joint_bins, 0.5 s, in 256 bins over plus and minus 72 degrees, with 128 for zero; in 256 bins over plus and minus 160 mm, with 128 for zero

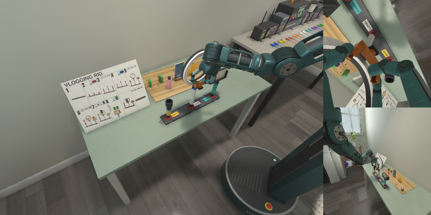R joints -21 39 61 -46 -109 -77, 580 91 264, 12 -9 -99, 4 100 -9, 56, tips 0 -54 152, -7 -4 134, -41 24 152. Torso joints 838. Base. Camera 441 785 846, 32 -57 -76, -87 -48 0

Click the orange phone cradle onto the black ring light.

128 128 127 128 129 129 101 128 91 138 130 129 129 88 152 149 128 128 128 128
